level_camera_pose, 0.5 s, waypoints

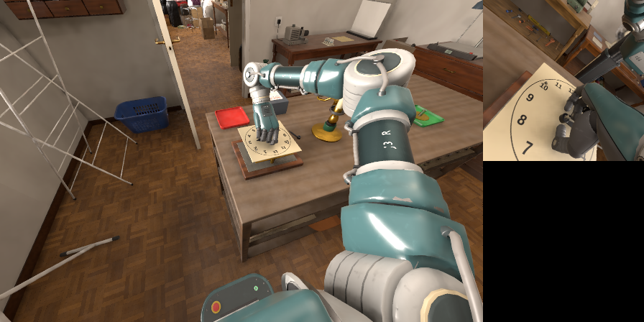R 97 417 450, 0 100 0, 30 0 -95, 14, tips 17 26 106, 17 67 107, 6 43 74, -10 41 66, -21 39 59. Base. Head -20 50. Camera 1353, 0 77 64, 100 0 0
R524604363500600500530500405014t500500500i500500500m500500500r500500500l500500500 B500500500 E500500

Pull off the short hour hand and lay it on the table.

R524604363500600500530500405004t500506500i500491500
